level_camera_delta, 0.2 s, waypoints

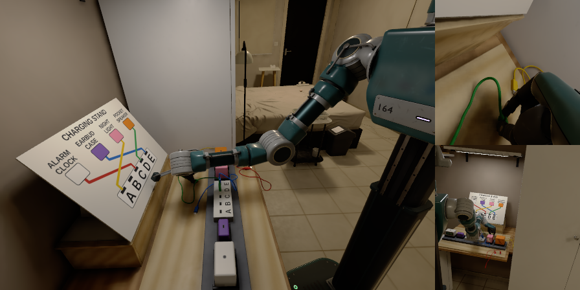R -129 521 648, 23 95 21, -27 -14 95, 0, tips 15 38 124, 17 56 125, 6 44 66, -10 41 58, -21 40 53. Base. Camera 556, -2 49 87, 100 5 0

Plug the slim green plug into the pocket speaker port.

R500437501506513507500t502515495i502486494m500501498r500500499l500500500 B500500500
